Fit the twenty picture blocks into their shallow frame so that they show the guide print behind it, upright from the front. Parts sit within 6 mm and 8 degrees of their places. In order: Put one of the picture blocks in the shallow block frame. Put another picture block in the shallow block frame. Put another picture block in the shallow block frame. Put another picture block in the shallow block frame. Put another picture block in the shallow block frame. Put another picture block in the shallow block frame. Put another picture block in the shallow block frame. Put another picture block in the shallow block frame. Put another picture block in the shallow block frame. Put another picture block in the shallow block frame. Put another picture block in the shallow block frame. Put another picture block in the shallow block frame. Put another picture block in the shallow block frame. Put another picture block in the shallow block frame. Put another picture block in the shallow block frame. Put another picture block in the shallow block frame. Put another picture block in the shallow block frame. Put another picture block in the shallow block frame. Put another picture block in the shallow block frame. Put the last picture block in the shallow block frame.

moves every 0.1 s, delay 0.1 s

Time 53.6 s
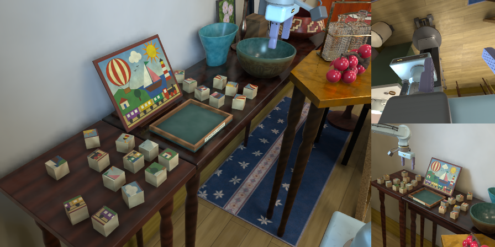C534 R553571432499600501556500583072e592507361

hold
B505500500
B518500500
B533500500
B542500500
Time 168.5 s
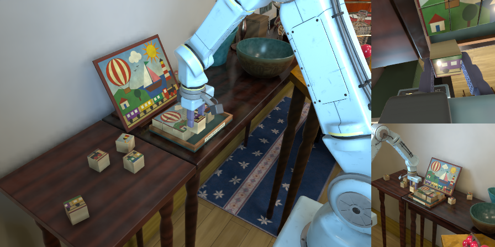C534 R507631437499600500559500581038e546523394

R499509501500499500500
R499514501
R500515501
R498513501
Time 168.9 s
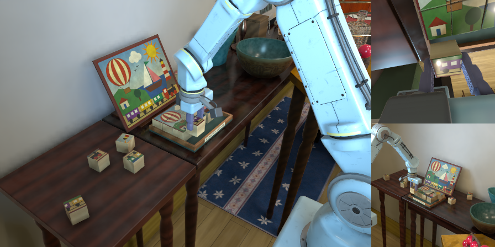C534 R507635438500600500558500582038e544525396

R496510503
R496509502
R498509501
R499509500
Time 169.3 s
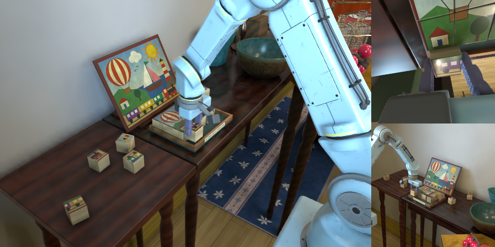C534 R506640438500600500558500581038e541528399

R499509499
R498508497
R497505497
hold
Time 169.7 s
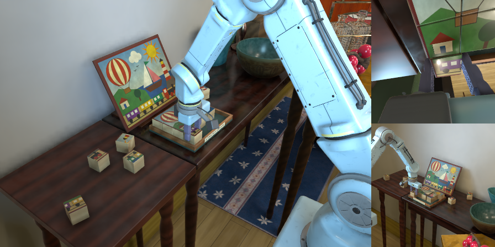C534 R505644438499600500558500582038e540530400

R499501499
hold
hold
R500501499500500500510
hold
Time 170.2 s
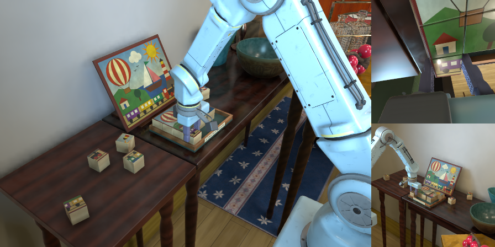C534 R505644438500600500558500581038e539530400

hold
hold
R500497500
R499491499
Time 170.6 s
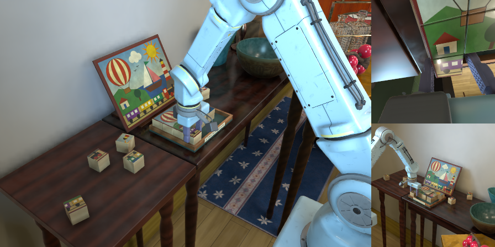C534 R505644437500600500558500581048e539530400

R499483499
R499475500
R497474498
R494480493500501500500
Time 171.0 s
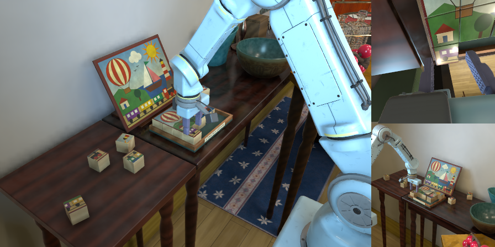C534 R504636437499600500558500581048e542526397

R486488486500502500500
R476495477500503500500
R466499467500504500500
R460500461500505500500
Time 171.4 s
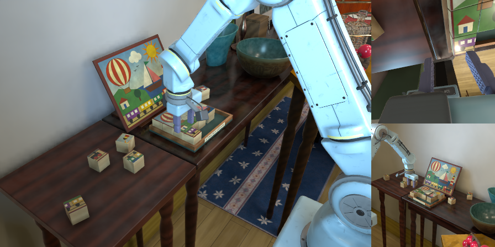C534 R496631429499600500561500579048e541524391

R456500458500505500500
R456500457500505500500
R456500457500506500500
R456501457500506500500
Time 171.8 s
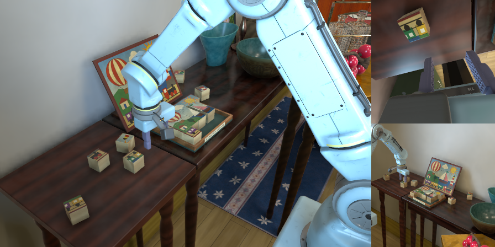C534 R477631410499600500567500574048e531525381

R456501457500505500500
R456501457500505500500
R455502456500506500500
R455506455500506500500
